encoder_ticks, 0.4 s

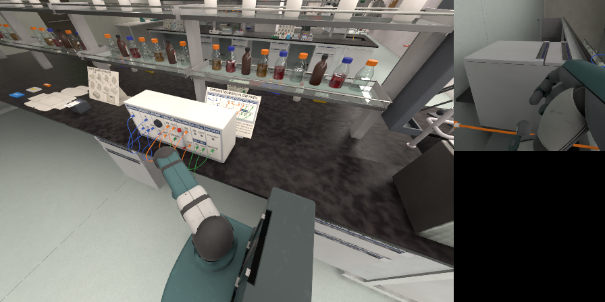R joints 30 81 113 -77 -54, 469 -254 614, 23 -69 -69, 97 19 14, 16, tips 17 25 106, 17 69 108, 6 44 74. Torso joints 606. Base. Head -66 46. Camera -27 99 1559, 29 -64 -72, -91 -41 0
2386,2970,3337,1176,1437,16,17,25,106,17,69,108,6,44,74,606,0,0,2048,1299,2568

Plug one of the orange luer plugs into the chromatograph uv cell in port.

2401,3164,3142,1161,1279,16,17,25,106,17,69,108,6,44,75,606,0,0,2048,1301,2568
